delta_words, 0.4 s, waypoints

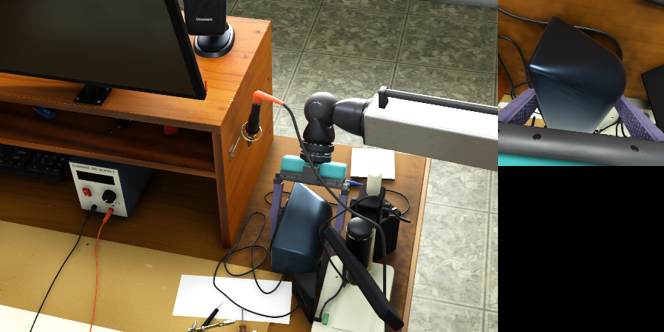R 68 1123 1009, -16 82 -55, 96 0 -27, 118. Camera 1149, -3 67 74, 100 4 0

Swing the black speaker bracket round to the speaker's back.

R away 1 close 40
